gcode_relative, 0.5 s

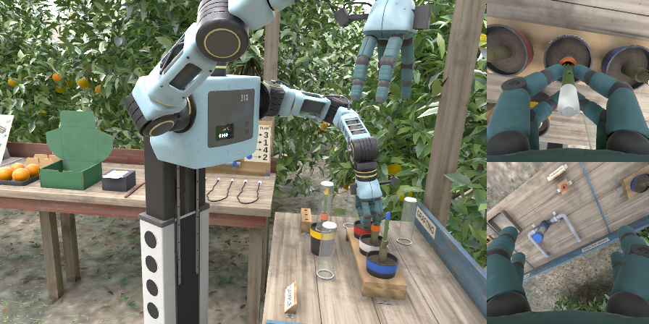R 557 -173 555, 0 0 -100, 0 100 0, 112, tips 19 -66 131, 19 66 131, -19 66 131, -19 -66 131. L 429 276 149, 15 12 -98, 60 -80 0, 8, tips 18 12 130, 19 -12 130, -19 -8 129, -19 8 129. Base. Camera 744 -790 592, -58 78 -25, 80 60 3

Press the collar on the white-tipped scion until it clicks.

T1 G91 G1 X-0.9 Y-0.5 Z0.1
T2 G91 G1 X-0.4 Y0.2 Z-15.5 A0.0 B0.0 C0.0 S0.0
T2 M100 (thumb) 0.0 -1.9 -0.1
T2 M100 (index) 0.0 3.0 -1.1
T2 M100 (middle) 0.0 3.0 -0.2
T2 M100 (ring) 0.0 -2.7 -0.2
